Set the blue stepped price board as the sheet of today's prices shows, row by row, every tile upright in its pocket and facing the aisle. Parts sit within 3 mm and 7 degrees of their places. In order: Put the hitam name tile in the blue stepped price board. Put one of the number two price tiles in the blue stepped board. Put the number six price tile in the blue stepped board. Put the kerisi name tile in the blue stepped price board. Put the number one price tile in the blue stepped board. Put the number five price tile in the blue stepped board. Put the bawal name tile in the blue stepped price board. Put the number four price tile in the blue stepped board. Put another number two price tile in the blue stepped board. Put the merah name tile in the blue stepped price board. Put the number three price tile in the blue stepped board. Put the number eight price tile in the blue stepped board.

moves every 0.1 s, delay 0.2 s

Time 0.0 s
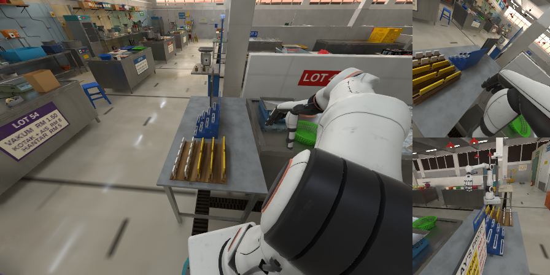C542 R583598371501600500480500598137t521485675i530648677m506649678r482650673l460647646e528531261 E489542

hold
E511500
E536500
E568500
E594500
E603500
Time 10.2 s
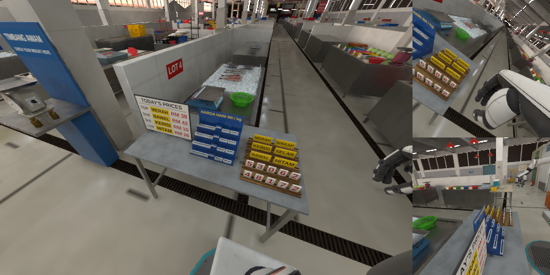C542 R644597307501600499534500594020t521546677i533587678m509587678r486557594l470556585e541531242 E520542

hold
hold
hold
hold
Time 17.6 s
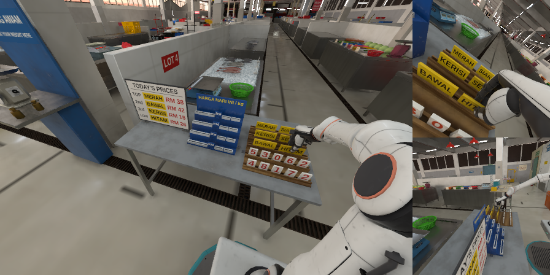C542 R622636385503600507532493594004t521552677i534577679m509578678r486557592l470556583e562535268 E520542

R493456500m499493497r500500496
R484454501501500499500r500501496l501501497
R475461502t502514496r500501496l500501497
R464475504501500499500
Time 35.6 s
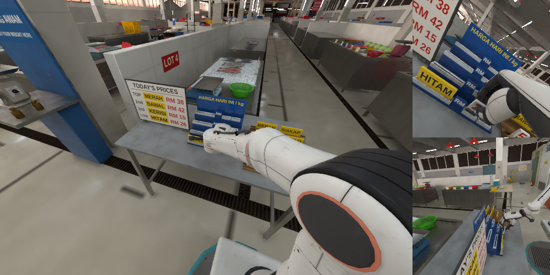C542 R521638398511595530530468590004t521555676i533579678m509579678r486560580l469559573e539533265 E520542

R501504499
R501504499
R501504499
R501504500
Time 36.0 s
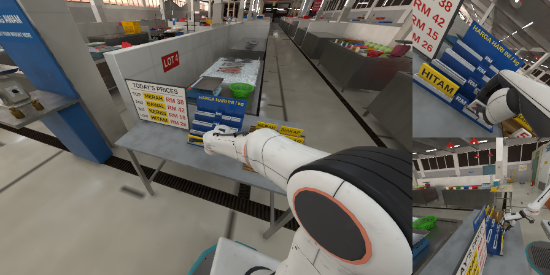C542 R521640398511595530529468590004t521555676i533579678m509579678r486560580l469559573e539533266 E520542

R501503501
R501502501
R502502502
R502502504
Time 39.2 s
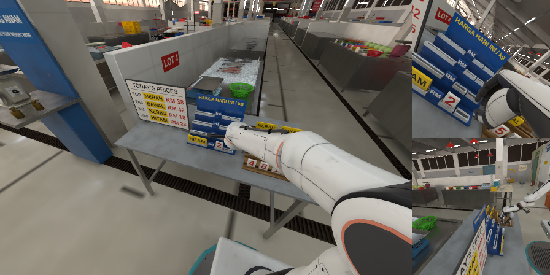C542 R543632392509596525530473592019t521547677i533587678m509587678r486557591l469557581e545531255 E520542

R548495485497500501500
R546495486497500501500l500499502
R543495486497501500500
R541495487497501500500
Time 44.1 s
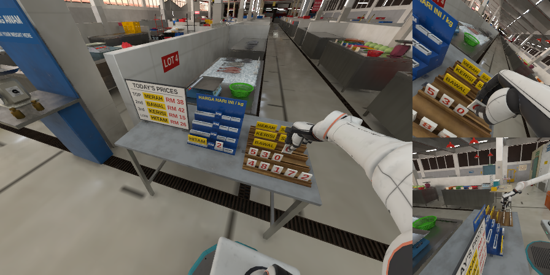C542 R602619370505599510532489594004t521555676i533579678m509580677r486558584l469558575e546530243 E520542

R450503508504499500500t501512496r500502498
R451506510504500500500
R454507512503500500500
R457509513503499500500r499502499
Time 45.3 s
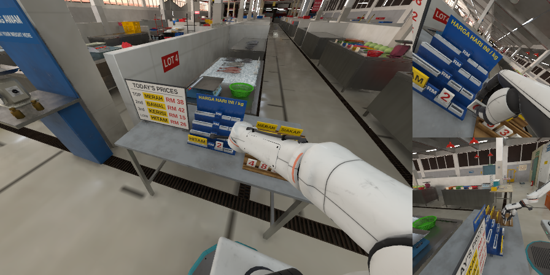C542 R541629388511596527531471591004t521555676i533579678m509580677r486561579l469560572e546531248 E520542

R496512504
R501506501
R502503500
hold
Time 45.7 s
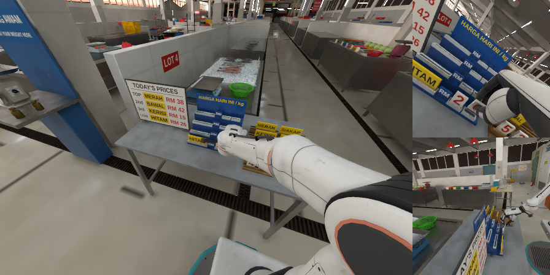C542 R534636392511595529530469590004t521555676i533579678m509580677r486561579l469560572e544531257 E520542

hold
hold
hold
hold
hold
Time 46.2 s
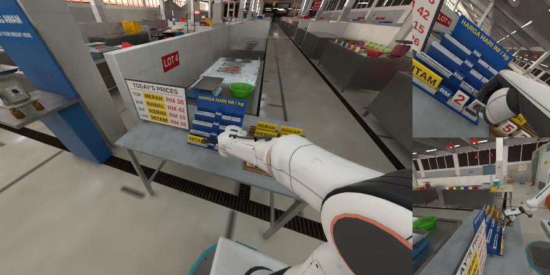C542 R534637393511595530530469590004t521555676i533579678m509580677r486561579l469560572e544531257 E520542

hold
R501500499
hold
R501499499
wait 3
R501501500
R501503500500499500500
R501504500
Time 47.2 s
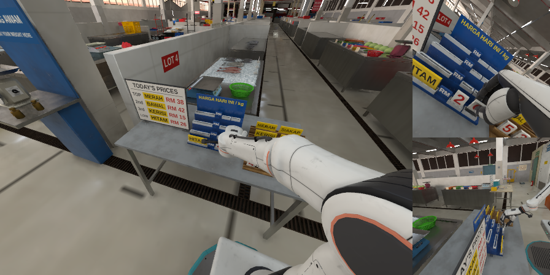C542 R535637392511595530530469590004t521555676i533579678m509580677r486561579l469560572e544531257 E520542

R501504499
R501504499
R501504499
R501504499
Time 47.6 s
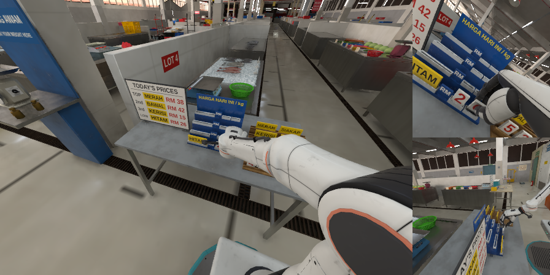C542 R535639393511595529529469590004t521555676i533579678m509580677r486561579l469560572e544532258 E520542

R501504500i499493497m500495498
R501503501
R501503503
R502502504
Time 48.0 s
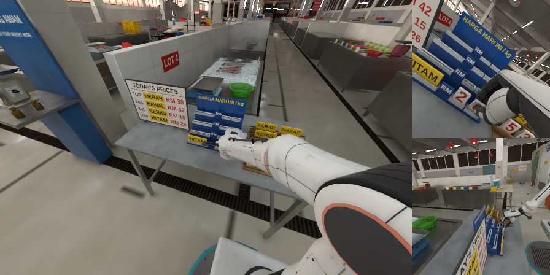C542 R535641393511595530529469590004t521555676i533579678m509580677r486561579l469560572e543532260 E520542

R502502504
R502501503501499500500
R502502503
R502502503
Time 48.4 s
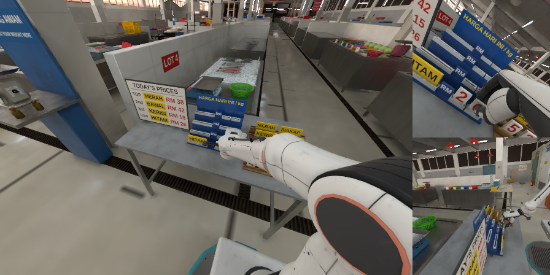C542 R535643395511595529529469590004t521555676i534580678m509580678r486561579l469560572e543532262 E520542

hold
hold
R502501501t500508498i499494499m500497499
R502500501t500502500i500498500m500499500
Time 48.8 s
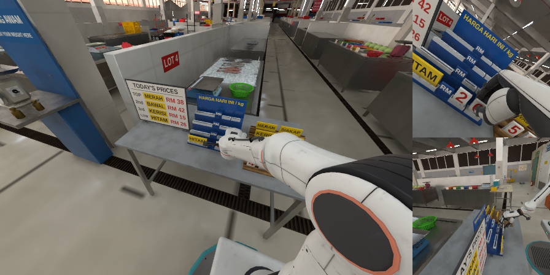C542 R536643396511595530528468590004t521555676i534580678m509579678r486561579l469560572e543532263 E520542

Rt500499500i500501500m500501500
Ri500502499m500502499
Rt500499499i500503499m500503499
R501500501t500499499i500503500m500505500
R501495500t500498499i500503500m500507501
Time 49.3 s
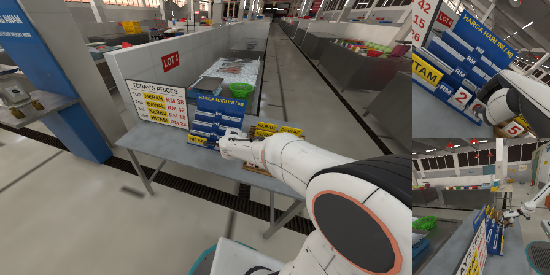C542 R536643396511595530528468590007t521552677i534581678m509579677r486561579l469560572e543532263 E520542

R502488499t500498500m500508502
R505482499i500501500m500507502
R510479499499500501500m500501501r500499502l500500503
R522479504497501501500t501499500m500499500r501497509l500497507
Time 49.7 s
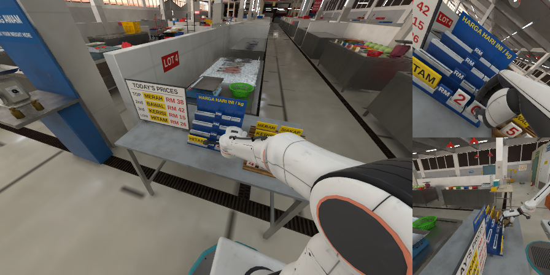C542 R536640395511595530528468590014t521550676i534584678m509586678r486561579l469560572e543532261 E520542

R534480510496501501500t501497500i500502500m500500499r501498506l500498505
R541484514495500502500m500501499r501496506l501498507
R544486516495500502500m500501500r500498505l501499505
R544488516496501501500r499498504l501498504
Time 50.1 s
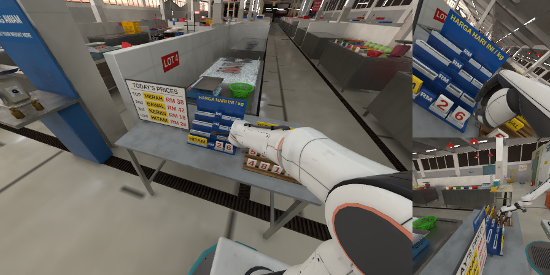C542 R547631398509596525530473592018t521547676i534586678m509586677r487558586l469557578e545532258 E520542

R544488515496501501500r499500503l501500502
R545488515496501501500r500501502l501500502
R547488516496501501500r500501502
R548488516496501501500r500501502
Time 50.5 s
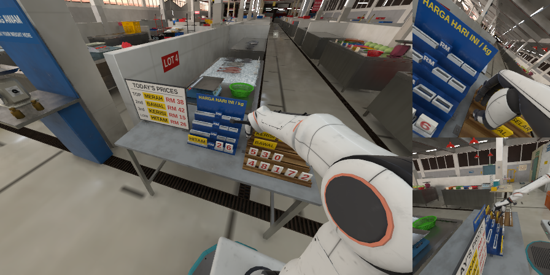C542 R566627405506598518531481593020t521546676i534587678m509587678r486556591l470556583e548533264 E520542

R547489516496500501500
R541491514496500500500
R535493512497501500500
R523499507498501500500
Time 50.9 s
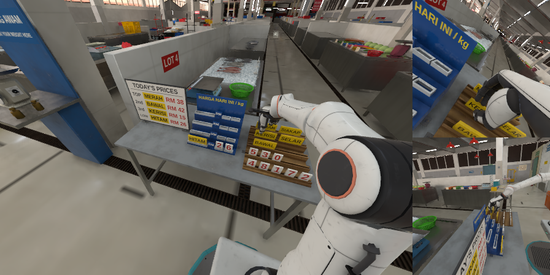C542 R585623412504599510532489594020t521546676i534587678m509587678r486557594l470556585e553536274 E520542

R514505503
R506508501
R501507500
R500504499
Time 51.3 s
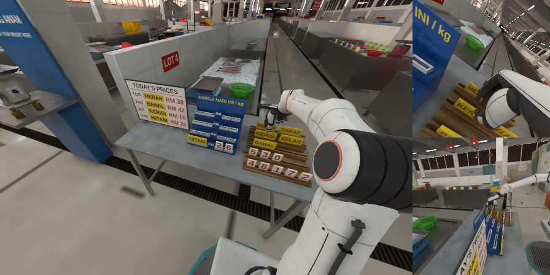C542 R594623414503600507532493594020t521546676i534587678m509587678r486557594l470556585e557539280 E520542

R500501499
R500500499
hold
hold
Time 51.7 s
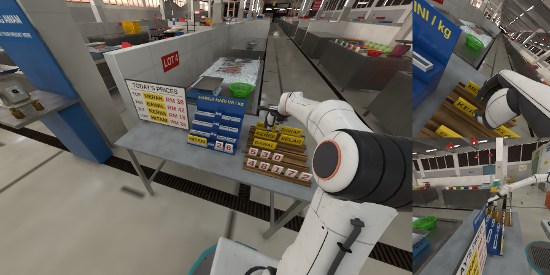C542 R595625415504600507533492594020t521546676i534587678m509587678r486557594l470556585e558539281 E520542

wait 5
R500503499
R501508499
R501515499500499501500
R501519499t500501500i500498500m500498500
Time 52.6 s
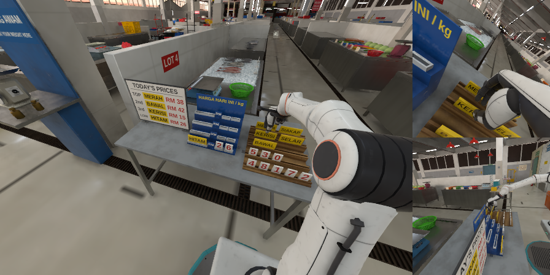C542 R594626415504600507533492594020t521546676i534587678m509587678r486557594l470556585e558539281 E520542

R501516499t500504500i500496500m500496500
R500510499m500496500
Rt500503500i499496500m500495500
R500500499t500503500i500496500m500496500
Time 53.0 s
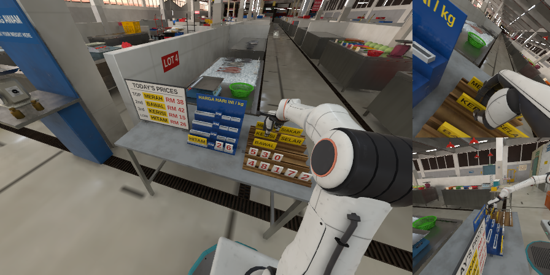C542 R595633415503600507532492595016t522547676i534585678m509585678r486557594l470556585e558540283 E520542

Rt500503500i500496500m500495500
Rt500503500i500495500m500495500
R500498499t500499500i500495500m500499500
R500496499i500499500m500499500
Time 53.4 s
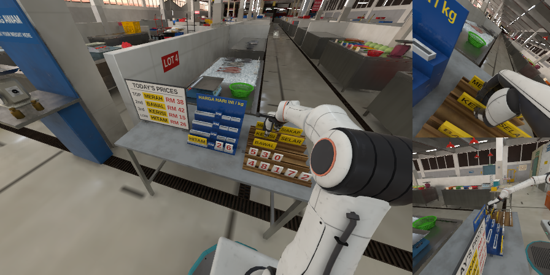C542 R595634415503600507532492595007t522551676i534580678m509579678r486557594l470556585e559540283 E520542

R500492499t500506498i499499499m500498498r500500499l500500499
R500485498t501512497i499498499m500496498r500500496l500500496
R496475496t501514496i499496498m500494497l501500496
R491468493500500499500t501512497i499495498r500500496l501501496
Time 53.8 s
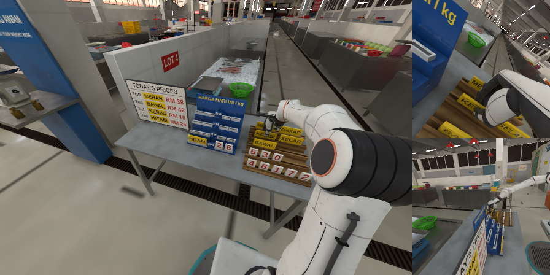C542 R595633415503600507532492594006t522550676i534578678m509578678r486557593l470556585e558540283 E520542

R480468487501500499500i498494498r500500496l501501496
R469474480502500499500r500500496
R461482475502500498500r500501496l500501497
R458488473502500498500r500501496l500501497
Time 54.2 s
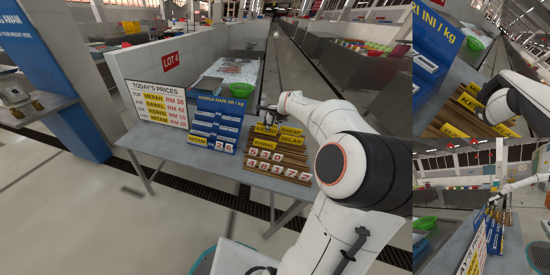C542 R590621412504600508532491594004t522553676i534578678m509578678r486557588l470557579e556537277 E520542

R455492473502500499500
R455493475501500499500r499501496l500501497
R452495480501500498500
R450497486502500498500
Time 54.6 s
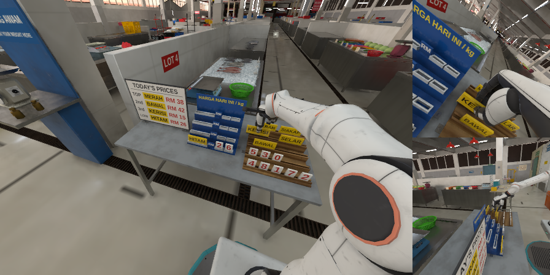C542 R573615402507599513532485594004t522553676i533578678m509577678r487558583l470558575e549532261 E520542

R448499492502499499500r500502499l500501499
R449501498501499499500
R450503504501500499500
R449505509502500499500r499502499
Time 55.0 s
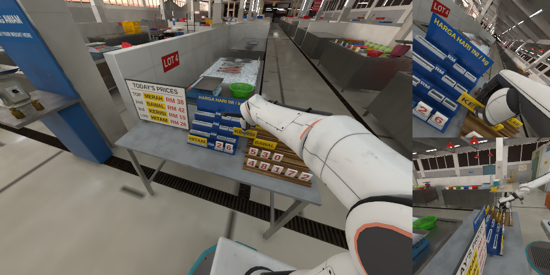C542 R551614396510598517531480593004t522553676i533578678m509577678r486559580l469559573e546531253 E520542

R451505512502500499500
R451506514502499499500
R451505514502499499500
R451505514503500499500
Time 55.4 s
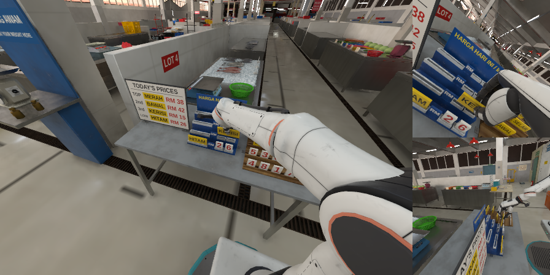C542 R530615400513597520532477592004t522553676i533578678m509577677r485561579l469560573e543532259 E520542

R451505514503500499500
R452506515503499499500
R455507517503499499500
R461508519502500499500
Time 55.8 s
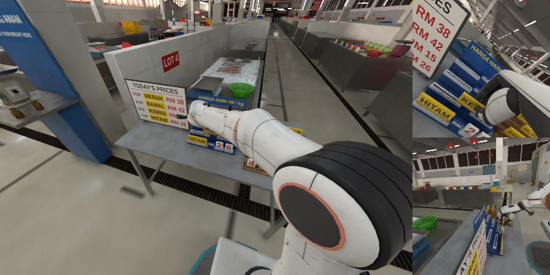C542 R508618406516596523531473591004t522553676i533578678m509577677r485561579l469560573e535535270 E520542

R473508520502500499500
R484508519
R495505515
R501503510
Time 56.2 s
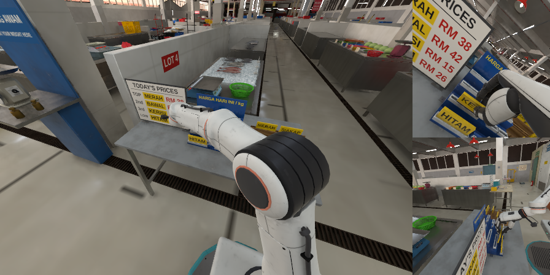C542 R492622415518595526530470590004t522553676i533578678m509577677r485561579l469560573e525542281 E520542

R503500504
R502499501
R501499500
hold
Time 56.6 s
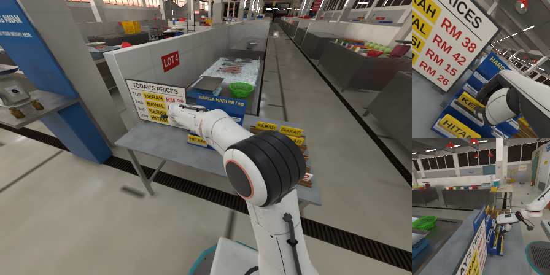C542 R490624420518595526530469590004t522553676i533578678m509577677r485561579l469560573e523544285 E520542

R501499499
R501499499501500500500
hold
hold
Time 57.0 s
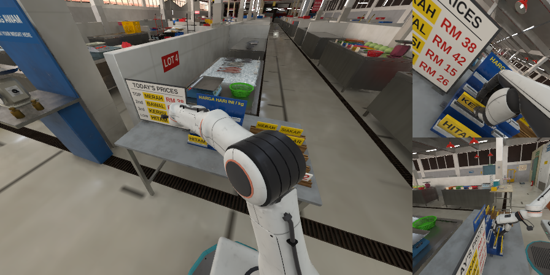C542 R490624421518595527530469590004t522553676i533578678m509577677r485561579l469560573e523544286 E520542

hold
R501499499500499500500
R501501498500498500500
R501503498500498500500t500511497i500494498m499495498
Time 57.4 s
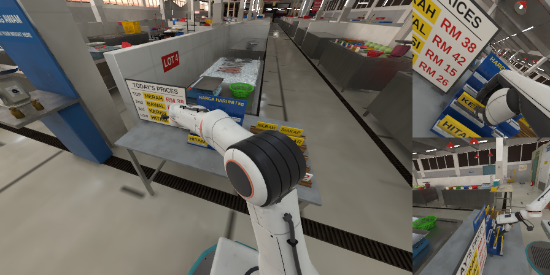C542 R490624421518595527530468590004t522553676i533578678m509577677r485561579l469560573e523544285 E520542

R501504499
R501504499
R501504499
R500503499
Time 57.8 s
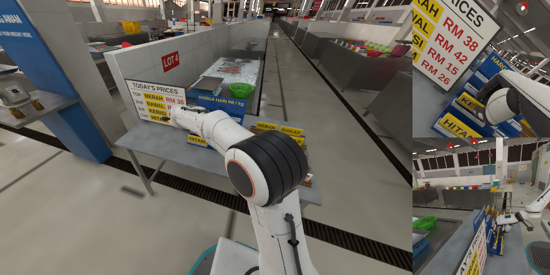C542 R491626421517595527528469591004t522553676i534578678m509578678r485561579l469560573e524544285 E520542

R498501500
R498500500501499501500
R501501498502498504500
R504502498502498506500
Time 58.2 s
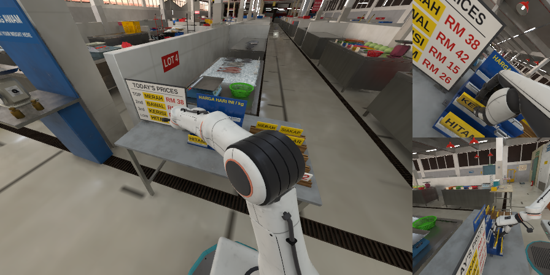C542 R490628421517595528528468591004t522553676i534578678m509578678r485561579l469560573e523545286 E520542

R504502499501499505500
R503501501
R502501503
R502501504
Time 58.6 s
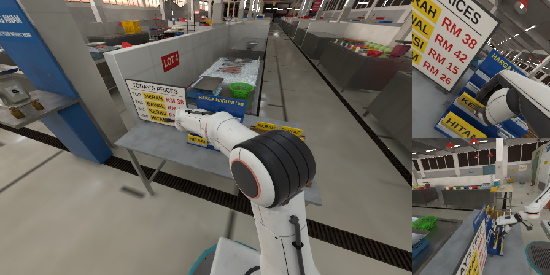C542 R491629421511595530528468591004t521553676i534578678m509578678r485561579l469560573e525543284 E520542

R502502503
R503502503
R503502504
R502501503
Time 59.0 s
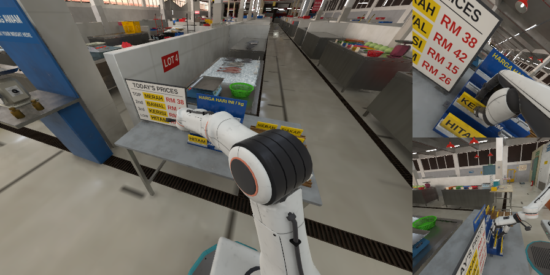C542 R491630423511595529528469591004t521553676i534578678m509578678r485561579l469560573e525544286 E520542

R502501501
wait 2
R501500500t500505499i499497499m500497499
Rt499500500i500499500m500499500
Rt500499500i500501500m500501500
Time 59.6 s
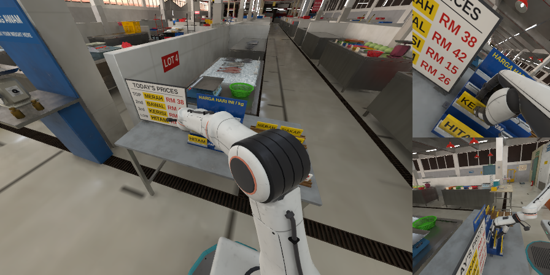C542 R492630424510595529528469591004t521554676i534579678m509578678r485561579l469560573e525544287 E520542

Rt500499500i500502500m500502500
Rt500499500i500503500m500503500
R501498499t500498500i500503500m500504500
R501492497t500495500i500505500m500508500r500498505l501497503
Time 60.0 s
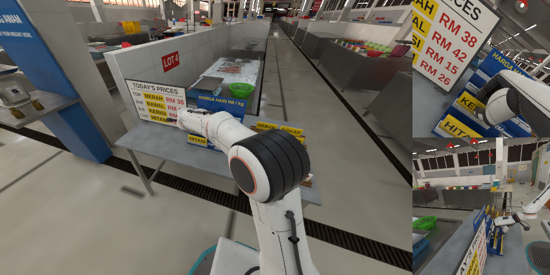C542 R492630424510595530528469591008t521551677i534581679m509579678r485561579l469560573e525544287 E520542

R501486495m500508500l500498504
R504482490t500498500i499502500m500504500r500498510l501497507
R511481485499500500500t500501500m500499500r500498507l501499505
R525486478498500500500r500500505
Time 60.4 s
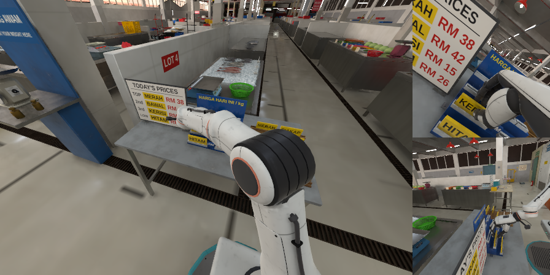C542 R492627422510595530528468591019t521547677i534586679m509587678r486559584l469557576e526543285 E520542

R537492473497500501500t500499500i500502500m500501500r500500503l501500502
R545497471497500501500r500500503l500500502
R546500471497501501500l500500502
R547502470497501501500r500499502l500500502
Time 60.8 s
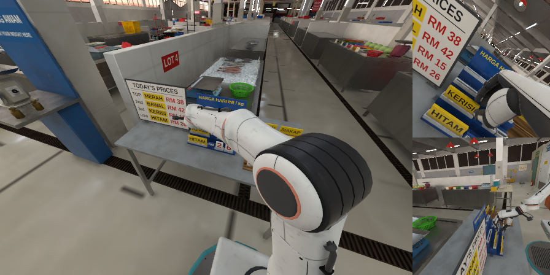C542 R504622413510596528528471591018t521547677i534586679m509586678r486558591l470556581e532538276 E520542

R547502471496500501500
R546503472496500501500l501499502
R548503471496501501500
R547502471497501500500
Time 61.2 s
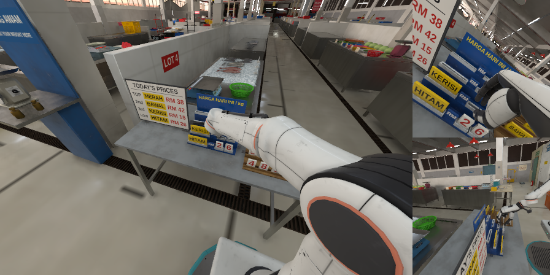C542 R524624400508597524528475593020t521546677i534587679m509587678r486557594l469556584e541532262 E520542

R546502472497501500500
R547503472496501500500
R546503472496501501500
R547502471497501501500
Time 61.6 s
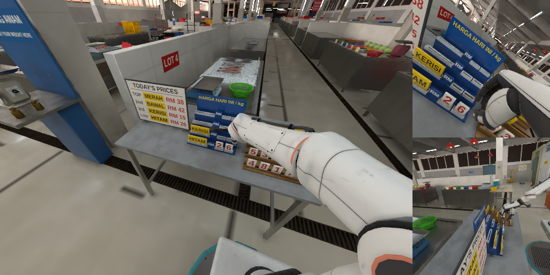C542 R544625388507598520530479593020t521546677i534587679m509587678r486557594l470555585e546531249 E520542

R548502471497501500500
R547502472496501500500
R547503472496501500500
R548503472497500500500
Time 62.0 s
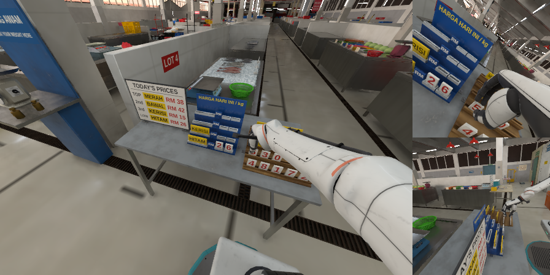C542 R564627375505599515531484594020t521546677i534588679m509587678r486557594l470555585e547531238 E520542

R547503472497500500500
R543504474496501500500
R538505477
R527508483497500500500
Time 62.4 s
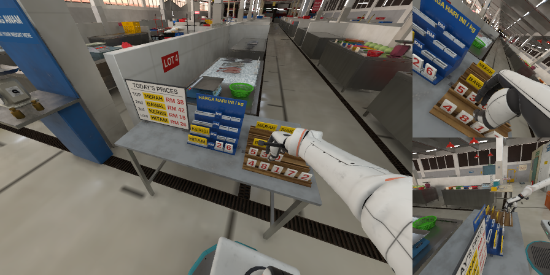C542 R583629363503599511531488594020t521546677i534587679m509587678r486557594l470555585e543531233 E520542

R516510490
R507511496
R502509499
R500505500
